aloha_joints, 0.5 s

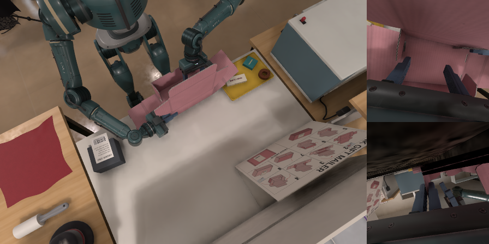R joints 48 21 -58 59 132 -68 86, 510 6 907, -15 97 -19, -99 -15 3, 6. L joints 78 49 -81 120 70 -83 73, 439 151 972, 27 -10 -96, 2 -99 11, 70. Torso joints 421. Base. Camera 845 -88 1826, -29 11 -95, 48 87 -4
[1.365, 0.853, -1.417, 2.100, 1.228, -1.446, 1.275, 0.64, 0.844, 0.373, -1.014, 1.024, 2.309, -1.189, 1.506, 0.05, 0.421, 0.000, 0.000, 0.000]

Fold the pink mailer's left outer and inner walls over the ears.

[1.296, 1.453, -1.307, 2.474, 1.350, -1.182, 1.031, 0.03, 0.883, 0.319, -1.030, 0.891, 2.340, -1.268, 1.624, 0.00, 0.421, 0.000, 0.000, 0.000]
